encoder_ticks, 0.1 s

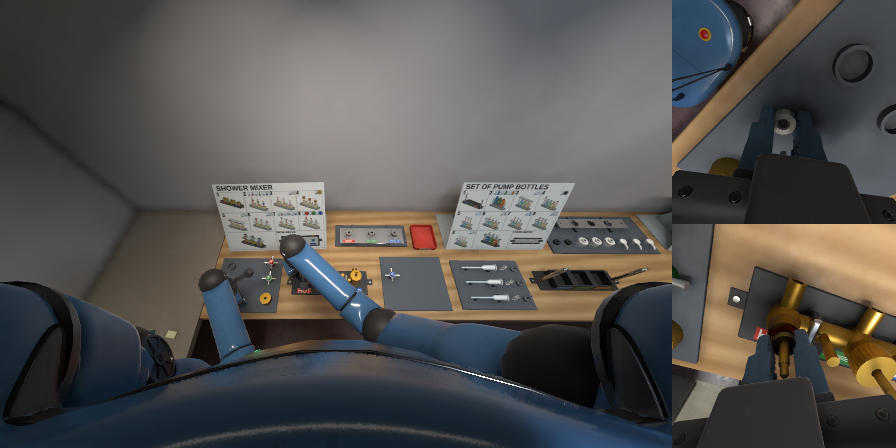R joints -47 17 81 0 -98 18, 394 125 89, 0 0 -100, 49 -87 0, 21. L joints 32 -13 103 0 -91 93, 315 359 22, 0 0 -100, 82 57 0, 21. Torso joints 828. Base. Head 0 57. Camera 100 0 890, 54 0 -84, 0 -100 0
1510,2243,2966,2047,937,2250,21,2406,1905,3220,2050,1018,3111,21,828,0,0,2048,2048,2698

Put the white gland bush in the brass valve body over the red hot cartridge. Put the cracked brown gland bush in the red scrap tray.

1509,2247,3021,2047,878,2250,12,2407,1905,3221,2050,1018,3111,12,828,0,0,2048,2048,2698
